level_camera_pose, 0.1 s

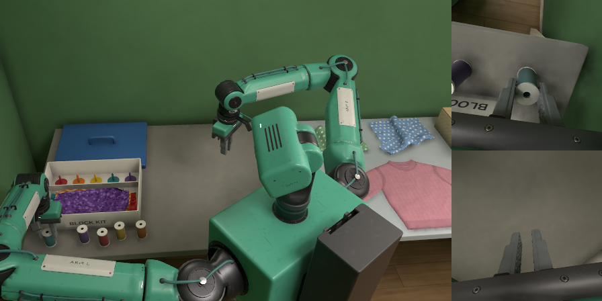R 47 933 1083, 0 100 0, -51 0 -86, 15. L -485 1088 838, 0 100 1, -99 0 -10, 28. Base. Camera 1136, 3 66 75, 100 -5 0
R512733521500600500449500414015 L379772460500600501401500490028 B500500500

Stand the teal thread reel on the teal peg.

L379771460500600501401500490025
